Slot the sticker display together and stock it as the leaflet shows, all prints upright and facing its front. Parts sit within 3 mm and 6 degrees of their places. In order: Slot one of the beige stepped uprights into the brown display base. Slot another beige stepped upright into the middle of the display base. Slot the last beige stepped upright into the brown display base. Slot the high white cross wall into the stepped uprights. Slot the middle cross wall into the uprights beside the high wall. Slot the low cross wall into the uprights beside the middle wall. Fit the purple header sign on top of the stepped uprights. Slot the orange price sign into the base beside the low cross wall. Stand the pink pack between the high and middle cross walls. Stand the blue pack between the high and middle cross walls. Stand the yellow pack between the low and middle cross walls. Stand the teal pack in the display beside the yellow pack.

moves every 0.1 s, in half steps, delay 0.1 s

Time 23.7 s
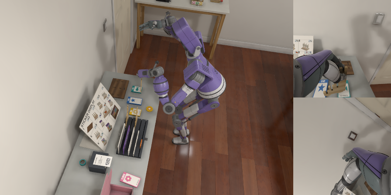C549 R514784682440494420422529556096t515488623i521606624m504606625r487607622e571834755 L509862635493582557600504506002t514463624i523446625m506446625r490457556e565882566

B511475506
B510477506
B508479506
B507481505
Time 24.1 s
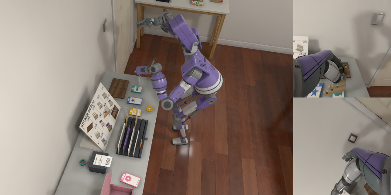C549 R509784691442494419421529554096t515488623i521606624m504606625r487607622e565834765 L505862643492582557600504508002t514463624i523446625m506446625r490457556e562882576

B506484504
B506487503
B504490503
B503492502
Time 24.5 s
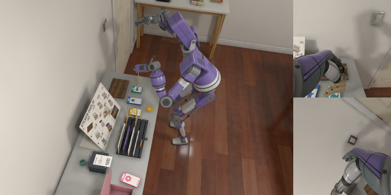C549 R507784696443494418421529553096t515488623i521606624m504606625r487607622e560834771 L503862648491582557600504509002t514463624i523446625m506446625r490457556e560882582

B502495501
hold
hold
hold
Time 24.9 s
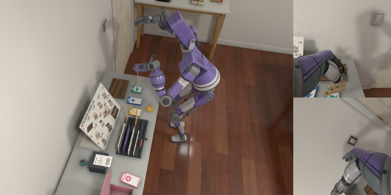C549 R506784697443494418421529553096t515488623i521606624m504606625r487607622e559834773 L502862649491582557599504509002t514463624i523446625m506446625r490457556e559882584

hold
hold
hold
hold
L476504487500482500500
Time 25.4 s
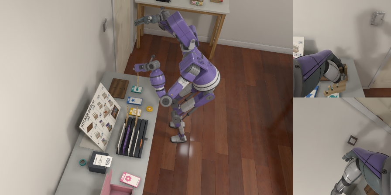C549 R506783697443494418421529553096t515488623i521606624m504606625r487607622e559834773 L502862649491582557599504509002t514463624i523446625m506446625r490457556e559882584

L448510476500464500500t502490496m500506497
L430514468500450500500
L423516466500444500500
L421516464500440500500
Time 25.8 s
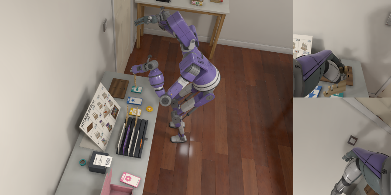C549 R506783697443494418421529553096t515488623i521606624m504606625r487607622e559834773 L493864645480582554595504530002t515463624i523446625m506446625r490457556e558882586

L419516465500440500500
L419516465499440502500
L419516465499440502500e467482539
L417516465498438500500e462474545
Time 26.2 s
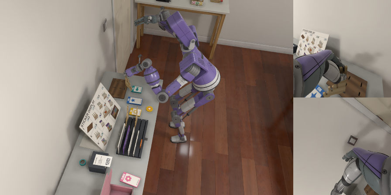C549 R506783697443494418421529553096t515488623i521606624m504606625r487607622e559834773 L476867637460582541575504566002t515463624i523446625m506446625r490457556e553881594

L417514465500440500500e459468550
L415516466500440500500e457462556
L417516467499442502500e455456559
L432512474499450502500e461454551
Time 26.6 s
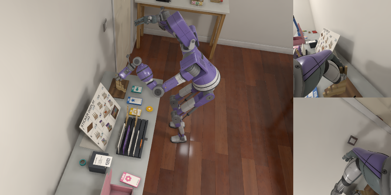C549 R506784697443494418421529553096t515488623i521606624m504606625r487607622e559834773 L458871628447582520540503591002t515463624i523446625m506446625r490457556e544874604

L448508480500462502500
L470504487500478500500
L488502495
hold
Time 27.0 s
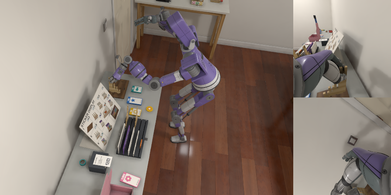C549 R506784697443494418421529553096t515488623i521606624m504606625r487607622e559834773 L447873623443582505514504599002t515463624i523446625m506446625r490457556e538866612

hold
L495512497498496500500
L490522492498494499500
L492518494
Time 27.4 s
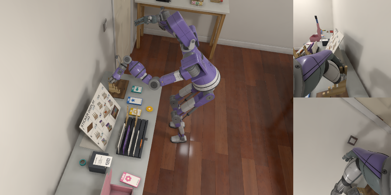C549 R506783697443494418421529553096t515488623i521606624m504606625r487607622e559834773 L446874622443582503512505599002t515463624i523446625m506446625r490457556e537866613

L497508497
L500504500
hold
hold
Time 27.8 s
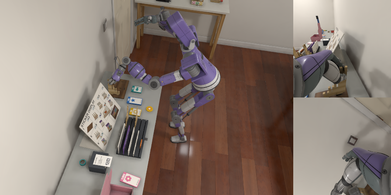C549 R506783697443494418421529553096t515488623i521606624m504606625r487607622e559834773 L445876622443582502510505599002t515463624i523446625m506446625r490457556e537866613

hold
L502500501498498500500
L504500501496498501500
L504500501t500490497
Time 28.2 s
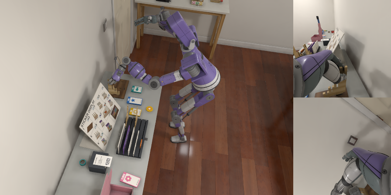C549 R506783697443494418421529553096t515488623i521606624m504606625r487607622e559834773 L445877622443582501510506599002t515463624i523446625m506446625r490457556e537866613

hold
hold
hold
hold
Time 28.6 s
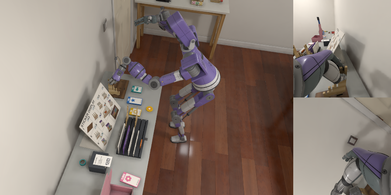C549 R506783697443494418421529553096t515488623i521606624m504606625r487607622e559834773 L446877622443582500510507599002t514463624i523447625m506446625r490457556e538866613

L500500502501500498500
L502498501
hold
L500500500
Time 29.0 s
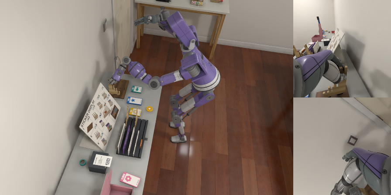C549 R506783697443494418421529553096t515488623i521606624m504606625r487607622e559834773 L446876622444583500510506599002t514463624i523447625m506446625r490457556e537866614

hold
hold
hold
L500500500
L500504500502500501500
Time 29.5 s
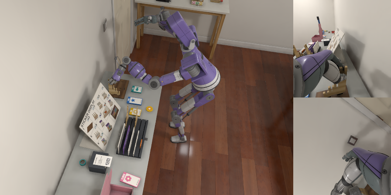C549 R506783697443494418421529553096t515488623i521606624m504606625r487607622e559834773 L446877622444583500510506599002t514463624i523447625m506446625r490457556e538866614

L500512500
L500518500
L500514500
L500506500
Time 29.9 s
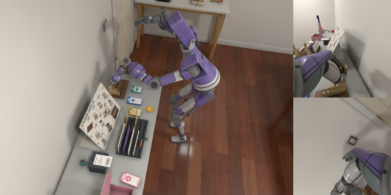C549 R506783697443494418421529553096t515488623i521606624m504606625r487607622e559834773 L446879622443582501510505599002t514463624i523447625m506446625r490457556e538867613

L500502500
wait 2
Lt501495499i500503499m500503499
L500498500t499500500i500501500m500501500
Lt500501500i500499500m500499500
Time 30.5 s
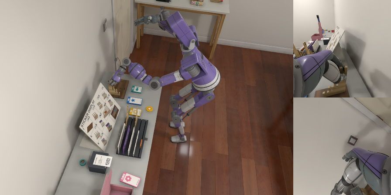C549 R506783697443494418421529553096t515488623i521606624m504606625r487607622e559834773 L446880622443582501510505599003t515464624i524447625m506446625r490457556e539867613

Lt500501500i500498500m500498500
Lt500502500i500497500m500497500
Lt500502500i500497500m500497500
Lt500507500i500491500m500491500r500502504
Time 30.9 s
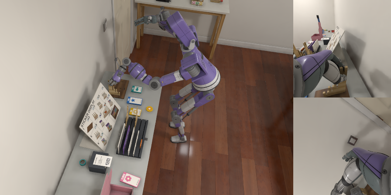C549 R506783697443494418421529553096t515488623i521606624m504606625r487607622e559834773 L446879622443582501510505599007t514466624i524444625m506443625r490457556e538867614

L500496500t501505500r500501505
L508480500i500493500r500501505
L515460500i500497500r500501505
L520448497m500499500r500501505
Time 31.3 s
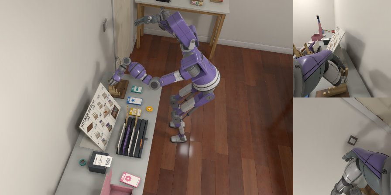C549 R506783697443494418421529553096t515488623i521606624m504606625r487607622e559834773 L447877622443582501510505599021t515471624i524435625m506435625r490458561e538867613

L520448497r500501504
L518454498
L515460500
L510474499
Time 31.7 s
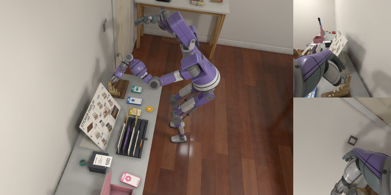C549 R506783697443494418420529553096t515488623i521606624m504606625r487607622e559834773 L451866622443582501510505599022t515471624i524435625m506435625r490460566e537865612

L504488501
hold
hold
hold
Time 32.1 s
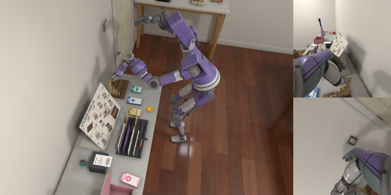C549 R506783697443494418421529553096t515488623i521606624m504606625r487607622e559834773 L452864622443582501510505599022t515471624i524435625m506435625r490460566e537864612

hold
hold
hold
hold
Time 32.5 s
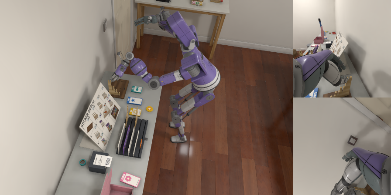C549 R506783697443494418421529553096t515488623i521606624m504606625r487607622e559834773 L452864622443582501510505599022t515471624i524435625m506435625r490460566e537864612

L517496471502518500500t500501500i500499500m500499500e513520453
L535492442502534500500e531538412
L549490415500546500500e548546387
L554488410500550500500e557538384
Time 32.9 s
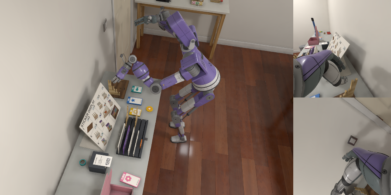C549 R506783697443494418420529553096t515488623i521606624m504606625r487607622e559834773 L456863615444582511525504597023t515472624i524434625m506434625r490460566e540868604

L557486407500552500500
L555486410500554500500
L555490408500554500500
L555492410502552500500
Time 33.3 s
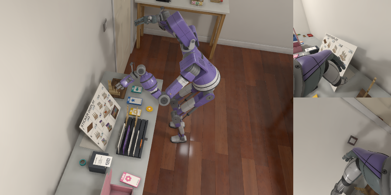C549 R506783697443494418420529553096t515488623i521606624m504606625r487607622e559834773 L469860597452582531560505580024t515472624i524434625m506434625r490460566e553875580

L554496410501552498500
L554500412500554498500
L554504410500554500500
L554506412502554500500
